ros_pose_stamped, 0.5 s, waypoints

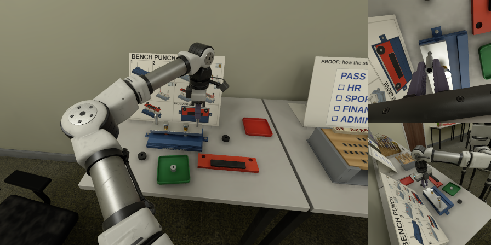R 789 -4 112, 0 -1 -100, -100 2 0, 13. Base. Head 5 40. Camera 255 7 515, 76 6 -64, 8 -100 0
pose: {position: {x: 0.7890, y: -0.0042, z: 0.1118}, orientation: {x: 0.701, y: -0.713, z: 0.004, w: 0.003}}
gripper: {position: 0.0130}
base: {forward: 0.0000, left: 0.0000, turn_left: 0.000}
head: {pan: 0.080, tilt: 0.699}

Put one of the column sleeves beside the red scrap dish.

pose: {position: {x: 0.7855, y: -0.0272, z: 0.1541}, orientation: {x: 0.701, y: -0.713, z: 0.003, w: 0.003}}
gripper: {position: 0.0082}
base: {forward: 0.0000, left: 0.0002, turn_left: 0.000}
head: {pan: 0.079, tilt: 0.699}
